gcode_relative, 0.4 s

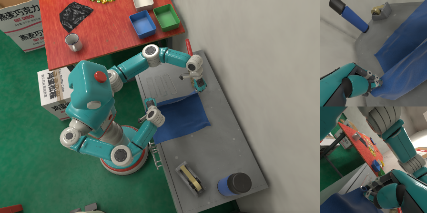R 231 158 900, -21 21 -96, -68 67 30, 0, tips 10 24 82, 15 32 83, 2 29 84, -8 28 80, -18 30 72. L 409 331 900, -9 6 -99, -83 54 11, 0, tips 10 -31 82, 14 -30 82, 2 -30 83, -8 -29 81, -18 -31 72. Camera 523 -181 1908, -22 33 -92, 89 46 -5

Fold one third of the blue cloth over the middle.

T1 G91 G1 X14.7 Y-17.9 Z-42.0 A6.5 B6.4 C0.4 S0.0
T2 G91 G1 X14.9 Y-17.1 Z-39.8 A13.0 B2.1 C1.5 S0.5
